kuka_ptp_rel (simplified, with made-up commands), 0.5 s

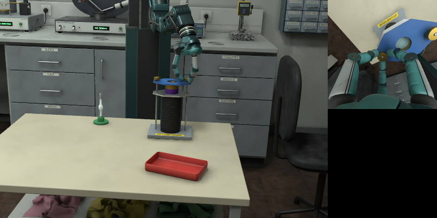R joints -11 25 85 7 -71 169, 572 105 231, 0 0 -100, -93 -37 0, 24, tips 0 -19 153, 18 11 152, -18 10 153. Torso joints 774. Base. Camera 2146 -159 602, -95 11 -30, 10 99 3

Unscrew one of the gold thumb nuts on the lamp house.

PTP_REL {A1 0.01, A2 -0.13, A3 0.21, A4 0.00, A5 -0.05, A6 0.00}
GRIP(3.2)
SET_thumb({thumb_x 0.0, thumb_y 19.9, thumb_z -11.2})
SET_index({index_x -23.2, index_y -13.4, index_z -15.2})
SET_middle({middle_x 23.6, middle_y -13.1, middle_z -16.2})
